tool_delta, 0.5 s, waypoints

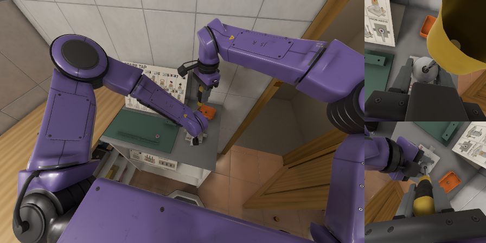R 82 351 379, -1 100 0, -47 -1 88, 30. L 80 510 379, 17 74 65, 97 0 -26, 47. Base. Head 14 54. Camera 661, 0 81 58, 100 0 0

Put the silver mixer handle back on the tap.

R500502503500500658490 L500500500500500500489 B500500500 E499500
